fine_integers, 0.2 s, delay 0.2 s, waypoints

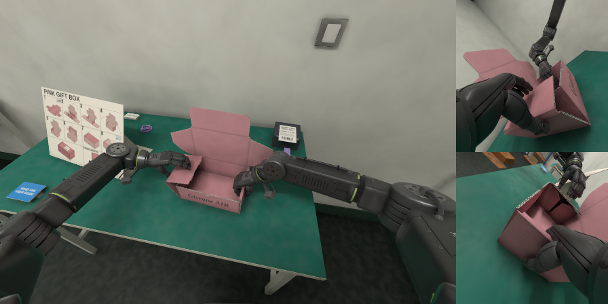R 485 -52 24, -2 -4 -100, 28 96 -4, 6, tips 13 29 104, 18 47 105, 4 47 105, -10 49 102, -23 61 92. L 535 176 90, 4 -59 -81, -7 80 -59, 71, tips 12 3 105, 17 -81 105, 3 -81 105, -10 -81 102, -24 -82 89. Base. Camera 135 2 602, 70 0 -71, 0 -100 0
48457,-5151,2369,-4353,-30972,638,557,1262,2908,10409,1811,4723,10531,363,4728,10539,-1043,4900,10211,-2342,6108,9158,53502,17632,9032,-1201,29628,-9703,7102,1247,263,10454,1738,-8100,10507,340,-8098,10522,-1024,-8147,10242,-2353,-8204,8882,0,0,0

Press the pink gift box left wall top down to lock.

48446,-5142,2361,-4361,-30963,508,0,1335,3654,10204,1711,4423,10431,363,4228,10339,-1045,4892,10213,-2342,6008,9158,53326,14252,8452,1068,30961,-5763,7054,1258,207,10465,1736,-8114,10504,343,-8113,10523,-1021,-8162,10241,-2329,-8119,8968,2,-67,-2
